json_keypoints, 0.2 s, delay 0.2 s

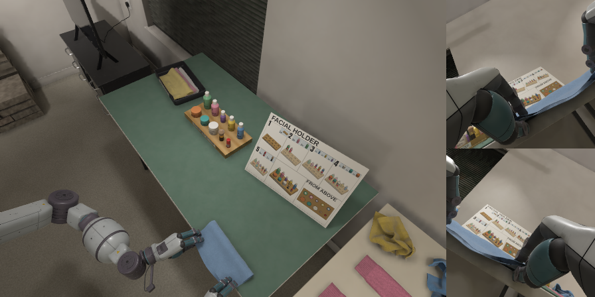R 821 -343 11, 84 13 -53, 52 9 85, 0, tips 21 45 155, 30 67 155, 6 66 157. L 825 -145 9, 84 -15 -53, -52 10 -85, 5, tips 22 -43 153, 30 -69 155, 6 -67 156. Base. Camera 698 -482 1054, 37 48 -80, 79 -62 -1
{"right": {"points": [720.2, -359.4, 74.9, 815.3, -344.3, 2.6, 826.0, -342.4, 20.0], "thumb": [21.5, 45.4, 154.7], "index": [30.2, 67.0, 155.5], "middle": [5.6, 65.5, 156.9]}, "left": {"points": [724.9, -127.2, 72.0, 818.8, -143.7, -2.0, 831.7, -146.1, 19.1], "thumb": [21.6, -42.8, 153.3], "index": [29.6, -69.3, 154.7], "middle": [5.9, -66.7, 155.8]}, "base": [0.0, 0.0, 0.000]}

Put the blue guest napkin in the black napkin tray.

{"right": {"points": [717.5, -359.7, 76.9, 812.7, -344.5, 4.8, 823.2, -342.7, 21.7], "thumb": [23.3, 69.4, 146.8], "index": [29.3, 52.3, 149.7], "middle": [6.4, 54.4, 151.6]}, "left": {"points": [723.0, -127.4, 73.7, 818.1, -144.0, 1.7, 828.5, -146.0, 18.7], "thumb": [21.6, -50.3, 153.5], "index": [29.7, -60.8, 154.7], "middle": [5.7, -62.7, 154.9]}, "base": [0.1, -0.1, 0.000]}
